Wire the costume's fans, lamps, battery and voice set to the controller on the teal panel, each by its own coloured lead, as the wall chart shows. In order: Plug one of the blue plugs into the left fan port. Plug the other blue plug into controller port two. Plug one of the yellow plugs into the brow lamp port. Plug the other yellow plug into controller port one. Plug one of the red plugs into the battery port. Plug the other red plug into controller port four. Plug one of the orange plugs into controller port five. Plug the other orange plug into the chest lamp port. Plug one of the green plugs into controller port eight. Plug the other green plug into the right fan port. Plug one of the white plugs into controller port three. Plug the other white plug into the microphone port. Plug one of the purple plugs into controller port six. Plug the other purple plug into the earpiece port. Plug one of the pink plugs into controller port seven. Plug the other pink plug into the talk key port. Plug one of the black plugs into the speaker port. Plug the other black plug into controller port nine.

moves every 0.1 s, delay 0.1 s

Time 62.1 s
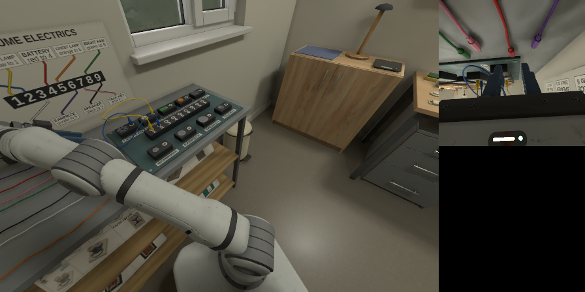C546 R375599358549563560423499564030e436565299

hold
hold
R503503504500499500500
R507507510500497500500
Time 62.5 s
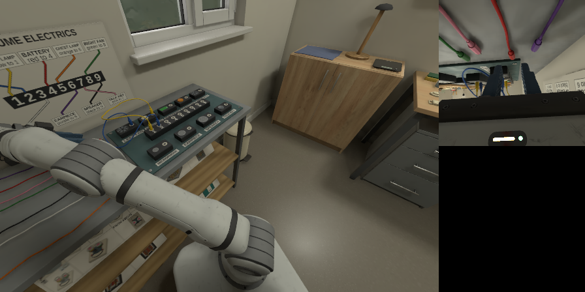C546 R375600358549563560423499564030e436564299

R510511514500495500500
R511514514500495501500
R508514510
R504512504499499500500
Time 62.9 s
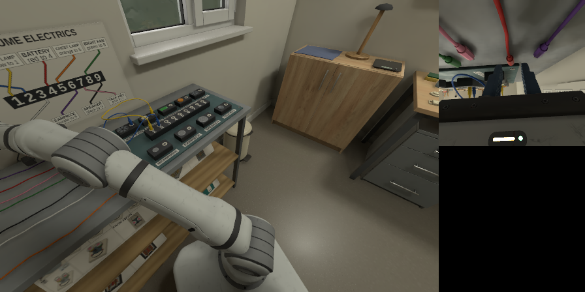C546 R379606364545564563419499559030e441558300

R500508500
R500505500
hold
hold
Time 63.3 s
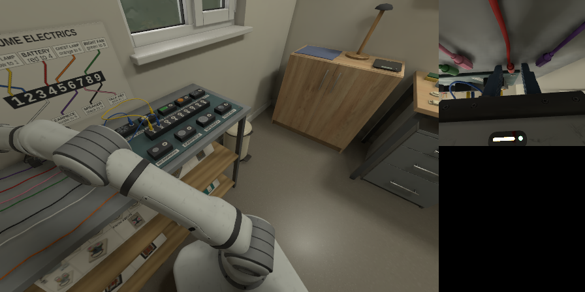C546 R379608364545564562419500559030e441558300

R500501500500500500470
hold
hold
hold
hold
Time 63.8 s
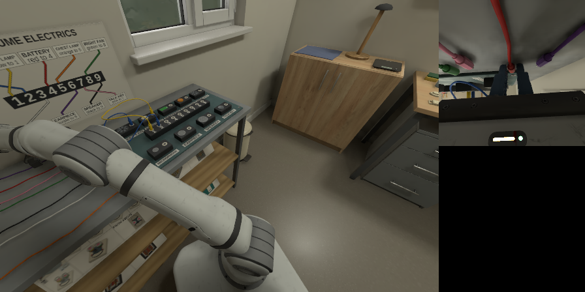C546 R379608364545564562419500559011e441558300

hold
R500500501
R500496501
R500489501500500501500
R501475500500502503500
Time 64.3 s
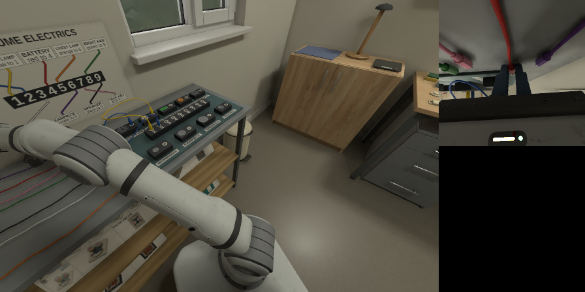C546 R380606364545564562419499559011e441557300

R502462501500504506500
R504453503499508510500
R506450505498511515500
R509451507498513518500
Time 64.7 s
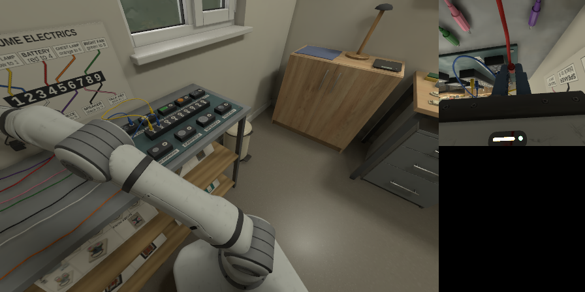C546 R381588365541571557427489567011e444554302

R512454509498514519500
R516458513497515519500
R519462516497515520500
R524469521498515520500
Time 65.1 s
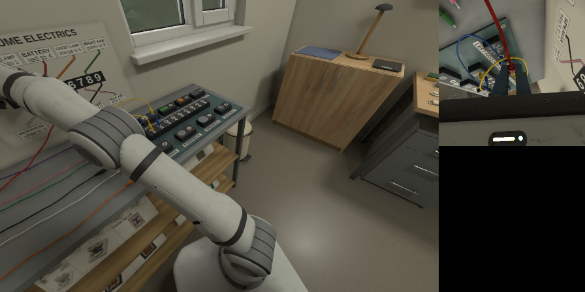C546 R387570370530584546448474581011e451549307

R528477525498515520500
R532487529498515520500
R534494530498514520500
R535498531497514520500
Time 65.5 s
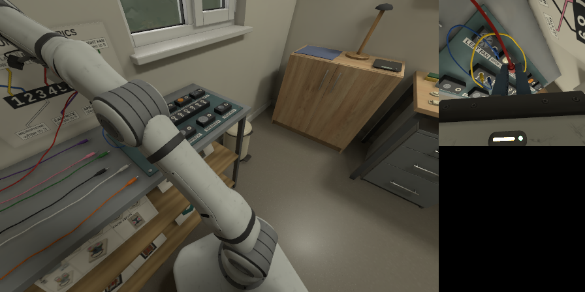C546 R400564382513591539476465591011e467537311

R535500531497515520500
R535501532498515520500
R536500531498515520500
R535500532498515520500
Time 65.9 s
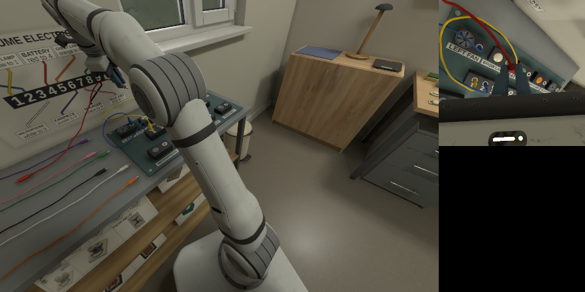C546 R415564395493594534507466594011e484528312

R535501532498514520500
R534503531498514520500
R533507530498515520500
R531515528498515520500
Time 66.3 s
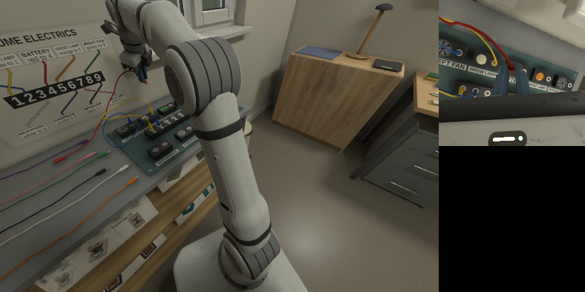C546 R430566409473590535536476590011e496524312

R528523526498515520500
R523532522498514519500
R518540517498513518500
R513545511499511514500
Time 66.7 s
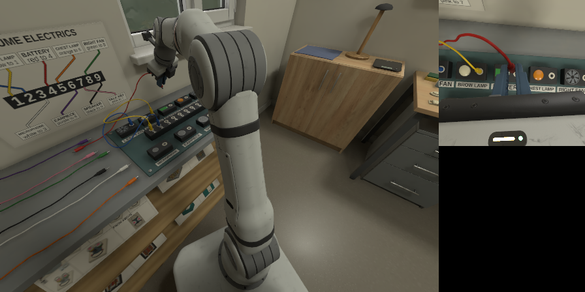C546 R439579418456581539558492581011e504522311

R508546506499508510500
R504537503499504505500
R502526501500502502500
R500515500
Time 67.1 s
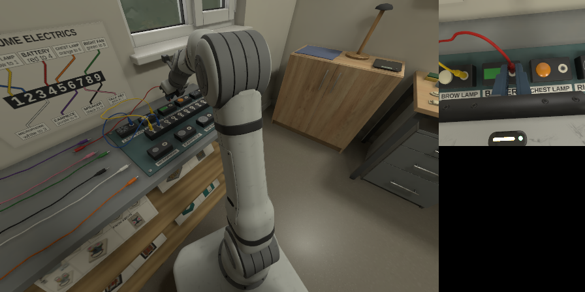C546 R442595420452577542565499576011e505523313

R499510499
R499506499
R500505500
hold
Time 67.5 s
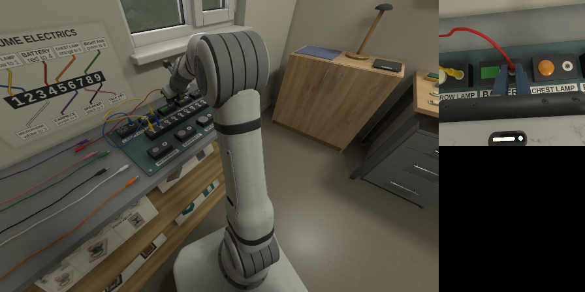C546 R442597420452576543565499576010e504523314

hold
hold
hold
R500508500499500499500
R500512500498500498500
